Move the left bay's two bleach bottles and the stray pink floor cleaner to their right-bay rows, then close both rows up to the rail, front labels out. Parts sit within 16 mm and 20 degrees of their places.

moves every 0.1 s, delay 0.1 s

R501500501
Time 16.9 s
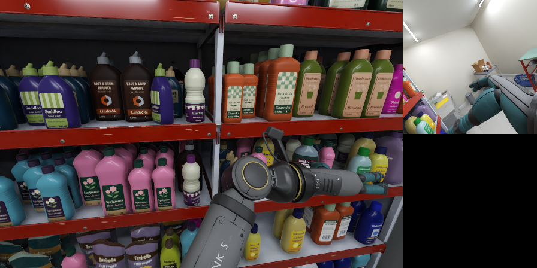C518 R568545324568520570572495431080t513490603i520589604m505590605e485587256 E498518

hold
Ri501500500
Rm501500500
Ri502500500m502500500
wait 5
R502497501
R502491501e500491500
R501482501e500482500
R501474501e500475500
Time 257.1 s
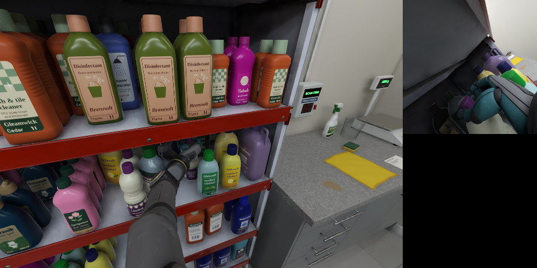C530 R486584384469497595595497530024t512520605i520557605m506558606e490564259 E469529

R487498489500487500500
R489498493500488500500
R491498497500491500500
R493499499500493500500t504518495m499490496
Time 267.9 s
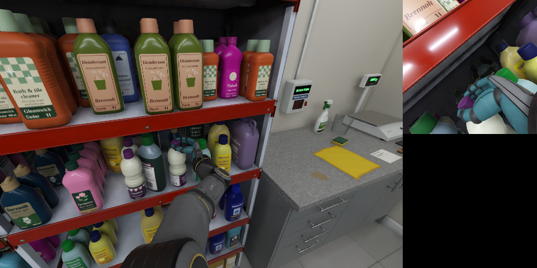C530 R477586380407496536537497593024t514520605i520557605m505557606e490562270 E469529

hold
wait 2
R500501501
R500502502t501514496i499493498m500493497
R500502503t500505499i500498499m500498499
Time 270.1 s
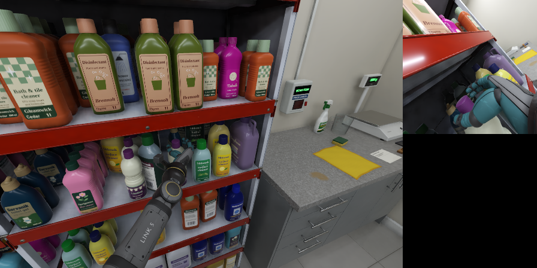C530 R477587380457499590590493543048t513509605i520570605m506570606e461598250 E469529

R497500501499520499500
R497501501499520499500e488527513
R497500502499521499500
R498500502500521499500
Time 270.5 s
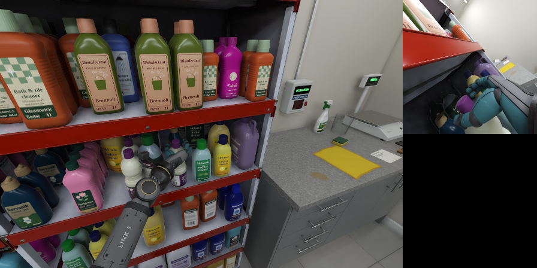C530 R477587380482501598598493518048t513509605i520570605m506570606e456609254 E469529

R498500502500519499500
R499500502499515499500
R499500502499511499500
hold
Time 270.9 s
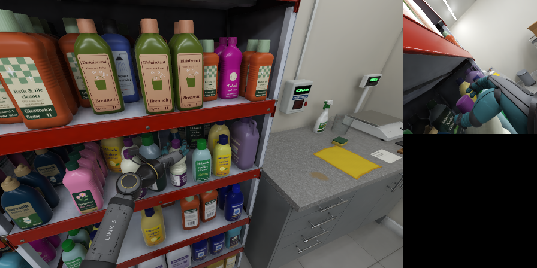C530 R477587381504502600600491496048t513509605i520570605m506570606e454614261 E469529

R501500501500502500500
hold
hold
hold
R500499501
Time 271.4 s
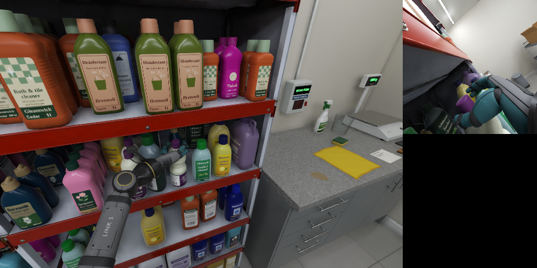C530 R477587381508502600599491492048t513509605i520570605m506570606e454614262 E469529

R499498501t500503500i500497500m499496499
Rt500505500i500495500m499494499
hold
Rt499504500i500495500m500495500
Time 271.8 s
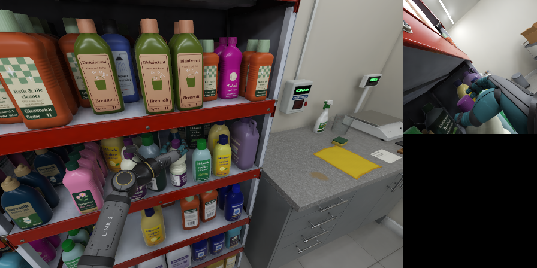C530 R476587381508502600599491492040t513512605i520566605m505565605e454614262 E469529

Rt499504500i500495500m500496500
Rt500504500i500495500m500496500
Rt500505500i500495500m500495500
Rt500505500i500495500
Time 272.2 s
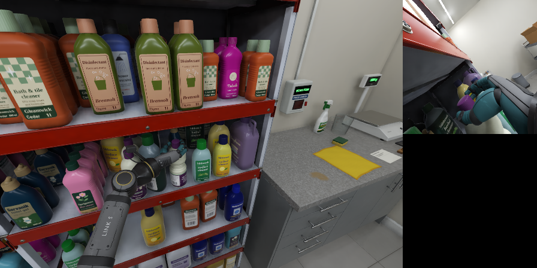C530 R476587381508502600599491493031t513517605i521561605m505560605e454614262 E469529

Rt500505500i499500500m500496500
Rt500502500i499499500m501500500
Rt501508498i499496499m500497499
Rt501514496i499491498m500494497
Rt501517495i499490498m499491497
R500496501
R501492501t501517495i499490497m500491497
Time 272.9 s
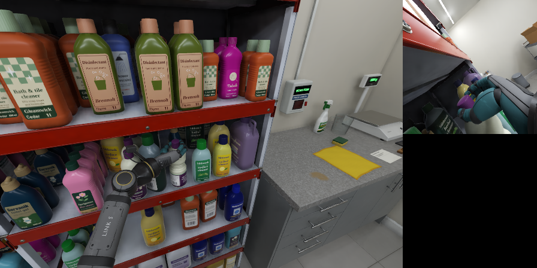C530 R476586381508502600599491493025t513521604i520559605m505558605e454614262 E469529

R501492501500498500500
R502494501500496500500
R502497500500492500500
R503498500500488500500
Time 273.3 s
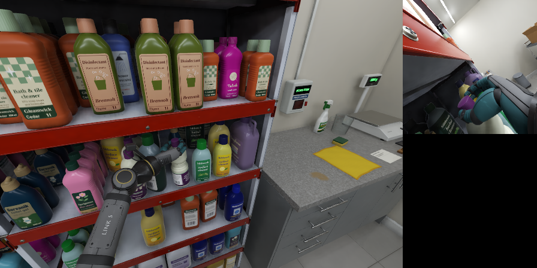C530 R476585381504502600600491496025t510520604i520557605m506557605e454612260 E469529

R504498500500483500500t505518495i499492498
R505499500500480500500
R505499500500478500500
R505499500500478500500
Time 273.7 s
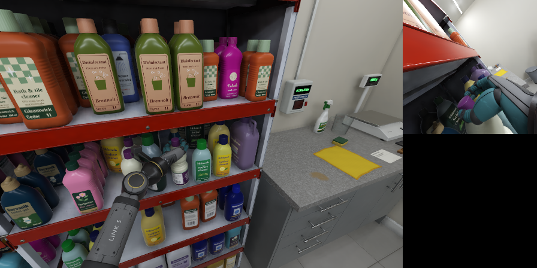C530 R476584381483502598598491518025t511520604i519557605m506557605e458606253 E469529

R505499501500478500500
R505499501500478500500
R504498502500478501500
R504498502500478501500e527455502
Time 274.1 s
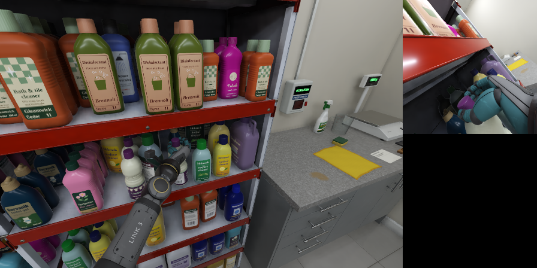C530 R477584381456502590589491544025t512520604i519557605m506557605e465591250 E469529

R504499502500477500500
R503499502500477500500
R504499502500477500500
R504499502501478500500
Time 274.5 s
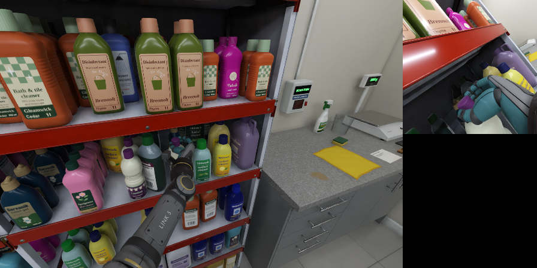C530 R477584381432502573573491568025t512520604i519557605m506557605e477574254 E469529

R503499503501478500500e534468524
R503499503500479500500
R503499503500481501500
R503498502500484501500
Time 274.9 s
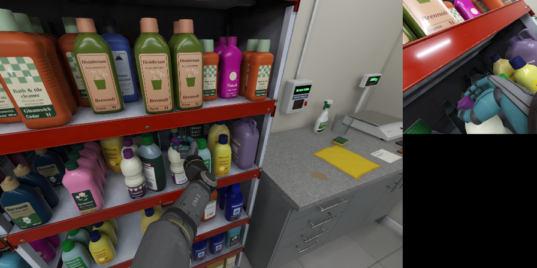C530 R477584381415502552552491585025t512520604i519557605m506557605e489563263 E469529

R502498502500487500500
R501498502500490500500
R501498502500493500500
R501499501500495500500
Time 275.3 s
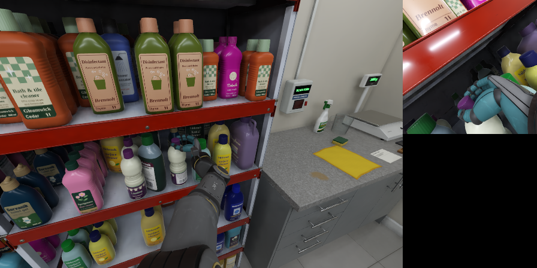C530 R477584381408502538538492592025t512520604i519557605m506557605e496560268 E469529

R501501500
R500504500
R500506501t505518495
R500505501
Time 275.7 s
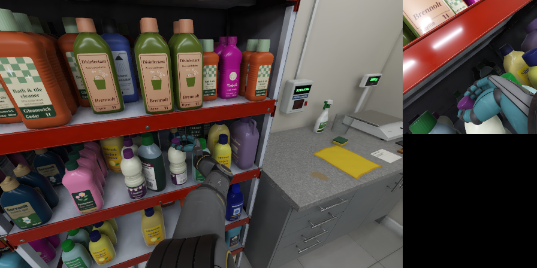C530 R477585381406502535535492593025t512520604i519557605m506557605e498559270 E469529

hold
hold
hold
R501500502
R501500503t502514497i500494499m499494498
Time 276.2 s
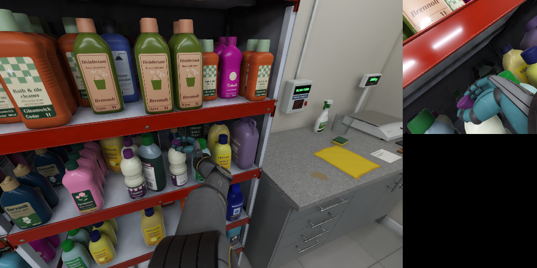C530 R477586381406502535535491593025t513520604i520558605m506557605e498559270 E469529

R501500504t501505499i500498499m500498499
R501500504t500499500i500501500m500501500
R501500502500503500500t500499500
R500501501500507500500t500498500i500502500m500502500
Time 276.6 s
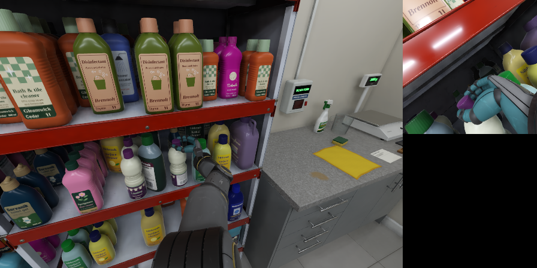C530 R478586382406502535535491593028t513518605i520559605m506558605e499559271 E469529

R499501499500512500500t500498500i500502500m500503500
R499501498500517500500t500495500i500506500m500506500
R500500497500520500500t500490499i500509500m500509500
R499500497500521500500t500493500
